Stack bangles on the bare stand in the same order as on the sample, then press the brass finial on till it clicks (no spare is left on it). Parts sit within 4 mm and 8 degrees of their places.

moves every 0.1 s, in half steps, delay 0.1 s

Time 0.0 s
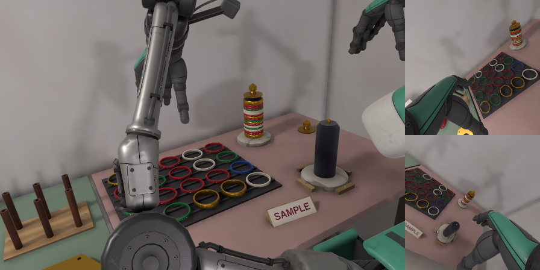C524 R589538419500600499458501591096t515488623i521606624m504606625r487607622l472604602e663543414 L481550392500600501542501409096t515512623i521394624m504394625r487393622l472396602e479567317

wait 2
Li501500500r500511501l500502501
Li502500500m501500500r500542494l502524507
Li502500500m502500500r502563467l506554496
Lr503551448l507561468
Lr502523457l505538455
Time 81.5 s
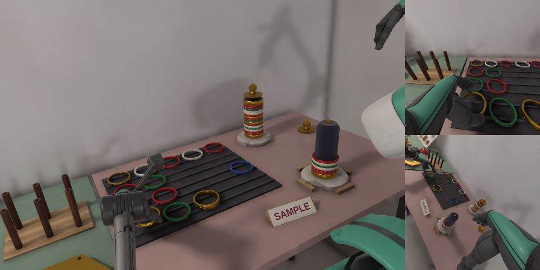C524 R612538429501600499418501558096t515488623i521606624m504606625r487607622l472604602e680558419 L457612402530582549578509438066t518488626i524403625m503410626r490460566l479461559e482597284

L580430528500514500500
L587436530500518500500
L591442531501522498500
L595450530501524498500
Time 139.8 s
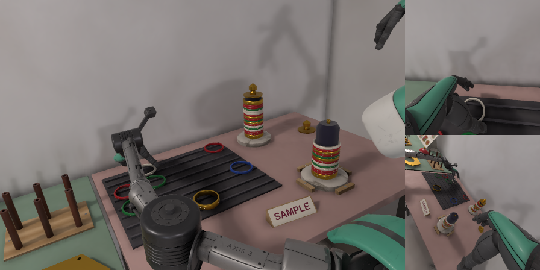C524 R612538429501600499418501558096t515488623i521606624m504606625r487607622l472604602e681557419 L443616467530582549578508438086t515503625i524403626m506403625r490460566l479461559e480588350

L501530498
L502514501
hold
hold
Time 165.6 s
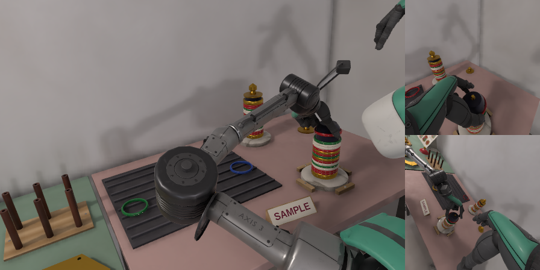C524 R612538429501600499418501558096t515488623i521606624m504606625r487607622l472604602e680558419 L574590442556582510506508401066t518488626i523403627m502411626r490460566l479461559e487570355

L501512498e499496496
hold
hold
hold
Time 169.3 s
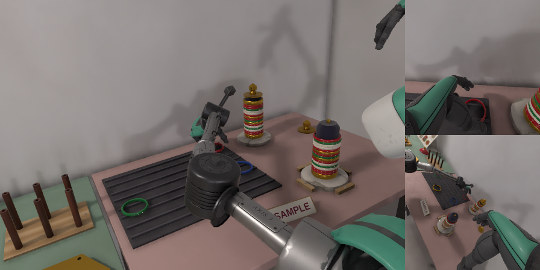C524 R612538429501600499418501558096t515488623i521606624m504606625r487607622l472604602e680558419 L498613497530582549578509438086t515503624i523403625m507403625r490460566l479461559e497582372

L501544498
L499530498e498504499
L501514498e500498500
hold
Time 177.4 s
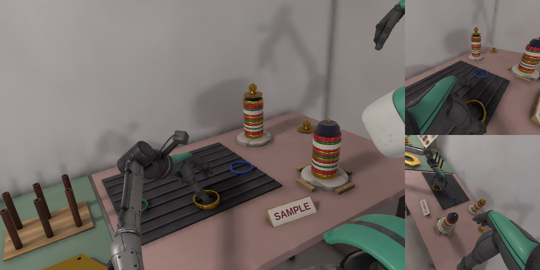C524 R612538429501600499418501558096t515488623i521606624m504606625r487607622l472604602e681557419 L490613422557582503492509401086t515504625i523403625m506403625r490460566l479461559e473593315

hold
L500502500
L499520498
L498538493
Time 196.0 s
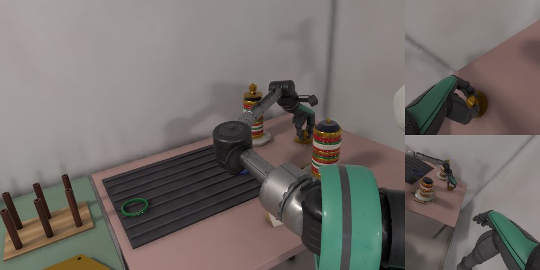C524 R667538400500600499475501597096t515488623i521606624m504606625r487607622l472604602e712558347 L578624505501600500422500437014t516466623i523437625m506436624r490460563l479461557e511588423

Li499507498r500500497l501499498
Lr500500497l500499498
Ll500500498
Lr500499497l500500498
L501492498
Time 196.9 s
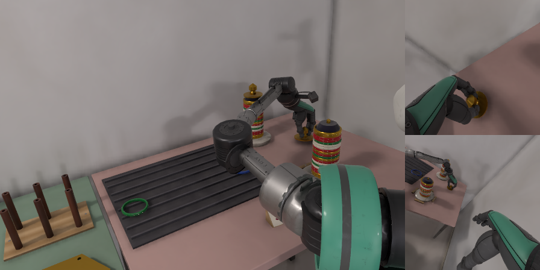C524 R667538400500600499475501597096t515488623i521606624m504606625r487607622l472604602e712558347 L578617504501600500422500437014t516466623i524438625m506437624r490459557l479459552e511584423

L496398470502508501500r499499499l500499499e498466491
L496398460502510501500e492468485
L497400449502510499500
L495404441502512499500
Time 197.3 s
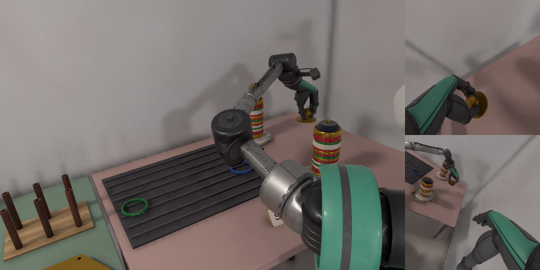C524 R667538400500600499475501597096t515488623i521606624m504606625r487607622l472604602e712558347 L578599499501600501419501441014t516466623i524438625m506437624r490458556l478458551e511579421

L496408432502512499500
L495416426502512499500
L495422420502514499500e478476475
L494428414502514499500
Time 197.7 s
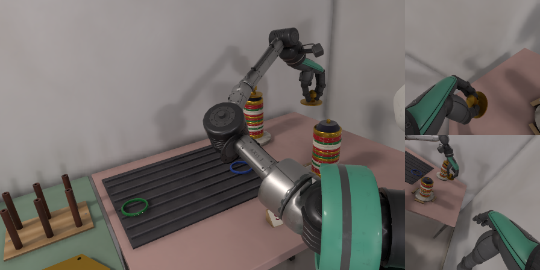C524 R667538400500600499475501597096t515488623i521606624m504606625r487607622l472604602e712558347 L577578483502600504414504449014t516466623i524438625m506437624r490458556l478458551e505573415

L494436407502512501500
L494448401500510500500
L495458397500510500500
L495472403500508500500e469500471
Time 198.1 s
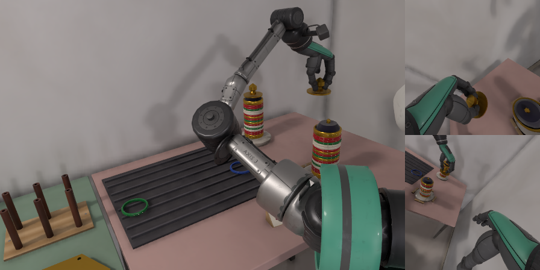C524 R667538400500600499475501597096t515488623i521606624m504606625r487607622l472604602e712558347 L576567466503600506410506456014t516466623i524438625m506437624r490458556l478458551e501571411

L495486420e472502474
L496496447498502499500e480504482
L498500477
hold
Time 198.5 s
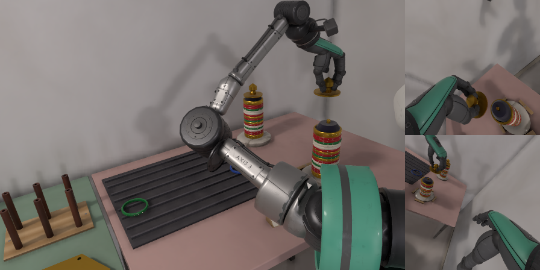C524 R667538399500600499475501597096t515488623i521606624m504606625r487607622l472604602e712557347 L574563449504600507409506459014t516466623i524438625m506437624r490458556l478458551e495571406

hold
hold
L500512485
L499528473t501489497r500499500
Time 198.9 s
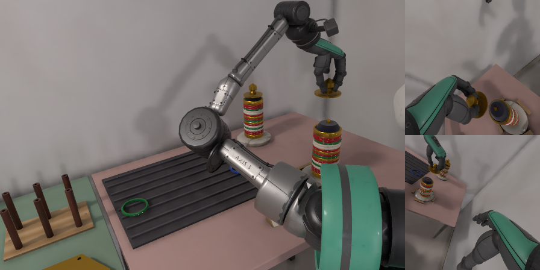C524 R667538400500600499475501597096t515488623i521606624m504606625r487607622l472604602e712557347 L575563448504600506409506459014t516466623i524438625m506437624r490458556l478458551e495572406

L498538468
L497540472
L498538483
L500534492
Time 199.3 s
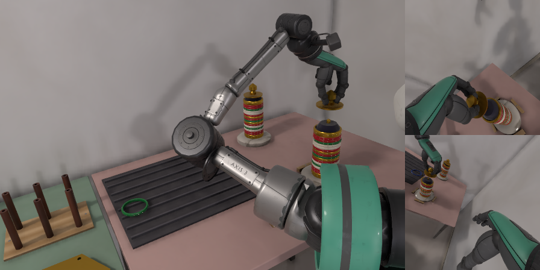C524 R667538400500600499475501597096t515488623i521606624m504606625r487607622l472604602e712557347 L574571443504600506409506459014t516466623i523438625m506437624r490457556l478458551e491576403

L499528496
L499520498
L500514500
L500510500
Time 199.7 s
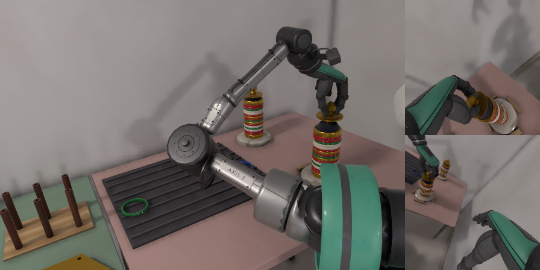C524 R667538400500600499475501597096t515488623i521606624m504606625r487607622l472604602e712557347 L574577442504600506409506459014t516467623i523438625m506437624r490457556l478458551e488579401

L500508500
L500506500
L501504498
hold
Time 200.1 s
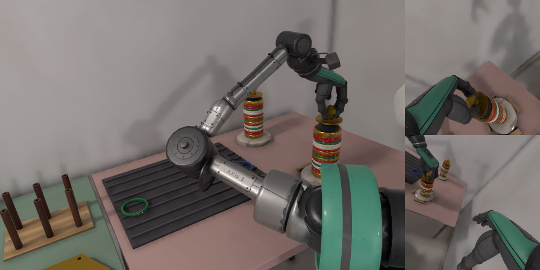C524 R667538400500600499475501597096t515488623i521606624m504606625r487607622l472604602e712557347 L574579442504600506409506459014t516467623i523438625m506437624r490457556l478458551e488580401

hold
hold
L500502500
L500506500
L501510498
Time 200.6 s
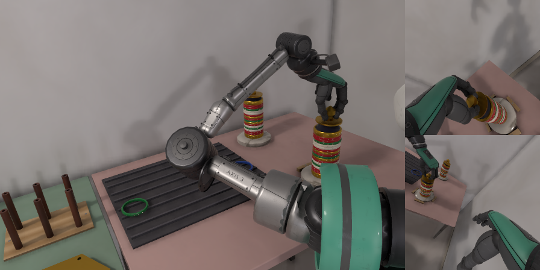C524 R667538400500600499475501597096t515488623i521606624m504606625r487607622l472604602e712557347 L574580442504600506409506459014t516467623i523438625m506437624r490457556l478458551e488580400

L501510498
L501508498
L500512500
L502514501
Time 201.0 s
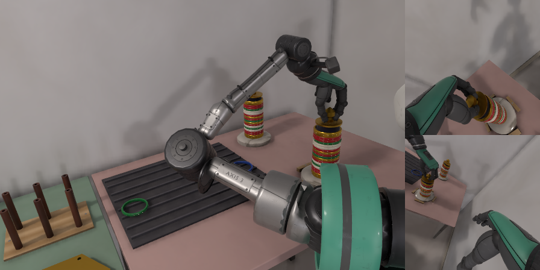C524 R667538399500600499475501597096t515488623i521606624m504606625r487607622l472604602e712557347 L574581442504600506409506459013t515467623i523439625m506437624r490457556l478458551e487581400

hold
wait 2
L501508498
L501504498
L501498498
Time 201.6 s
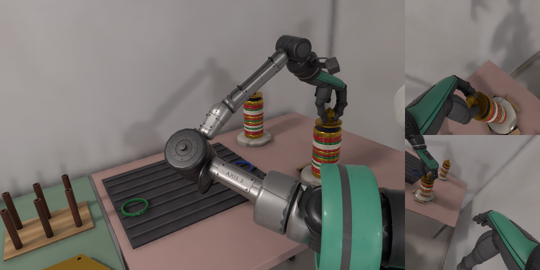C524 R667538399500600499475501597096t515488623i521606624m504606625r487607622l472604602e712558347 L574581442504600506409506459013t515466623i523439625m506437624r490457556l478458551e487581400

L502494499
L501492498
hold
L501494498
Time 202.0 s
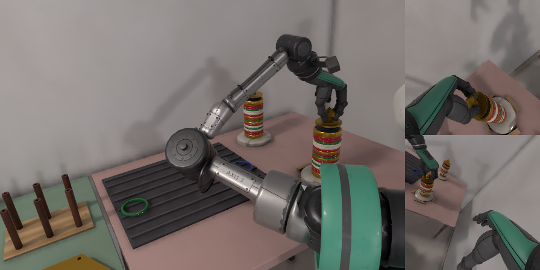C524 R667538400500600499475501597096t515488623i521606624m504606625r487607622l472604602e712557347 L574581442504600506409506459014t515467623i523439625m506437624r490457556l478458551e487580400

hold
Lt501491497i499504498m500505498
L501498498t500497499i500501499m500502499
L501500498t500501500i500499500m500499500
Lt500501500i500499500
Lt500502500i500498500m500498500
Lt500502500i500497500m500497500
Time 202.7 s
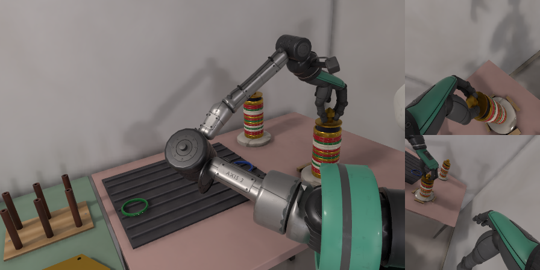C524 R667538400500600499475501597096t515488623i521606624m504606625r487607622l472604602e712557347 L574581442504600506409506459017t515469624i523438624m506436625r490457556l478458551e487581400

Lt500507500i500493500m500494500r500501501l500501501
Lt500513501i500488501m500488501r500503503
L500498500t500517501i500484501m500484501r500502506l500501504
L500490500t500515501i500485501m500486501l501501503
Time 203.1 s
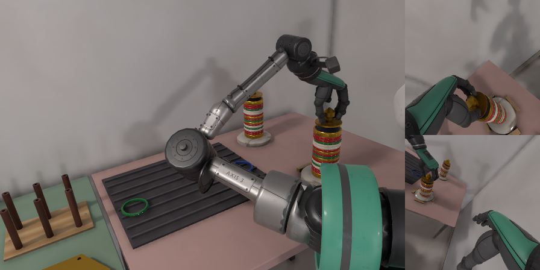C524 R667538400500600499475501597096t515488623i521606624m504606625r487607622l472604602e712557347 L574581442504600506409506459042t515481624i524425625m506423625r490460559l478459552e487580400

L500480500m500492500r500500503l501501506
L500464500r500500502e509480505
L499448496r500500502l500501504
L490428483r500500502l500500502
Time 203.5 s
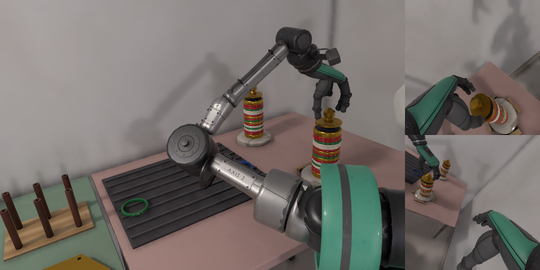C524 R667538400500600499475501597096t515488623i521606624m504606625r487607622l472604602e712558347 L574575442504600506409506459059t515490625i524416626m506416625r490460563l479460558e488578401

L482418466r500500502
L467438437r500500502
L456468418
L456490424
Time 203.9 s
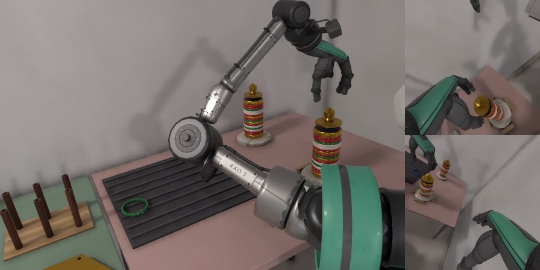C524 R667538400500600499475501597096t515488623i521606624m504606625r487607622l472604602e712558347 L569561432504600506409506459060t515490625i524416626m506415625r490460565l478461559e490574401

L468498444
L484500469
hold
hold
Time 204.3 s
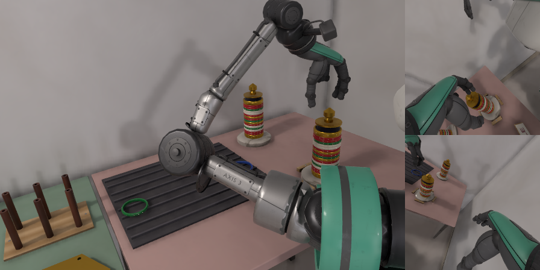C524 R667538400500600499475501597096t515488623i521606624m504606625r487607622l472604602e712558347 L563561422504600506409507459060t515490625i524416626m506415625r490460566l478461559e485576396

hold
hold
hold
hold
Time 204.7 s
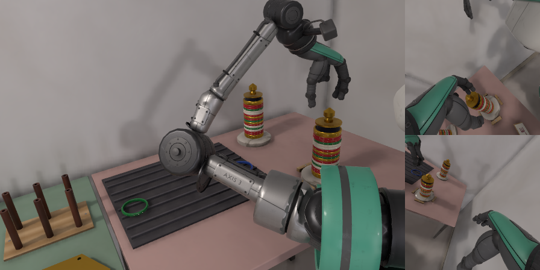C524 R667538400500600499475501597096t515488623i521606624m504606625r487607622l472604602e712558347 L564561422504600506409506460060t515490625i524416626m506415625r490460566l478461559e485576396

hold
hold
hold
hold
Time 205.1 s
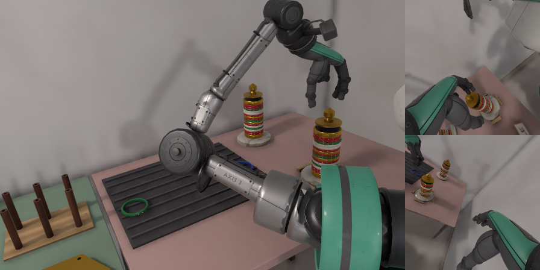C524 R667538400500600499475501597096t515488623i521606624m504606625r487607622l472604602e712558347 L564561422504600506409506460060t515490625i524416626m506415625r490460566l478461559e485576396

done
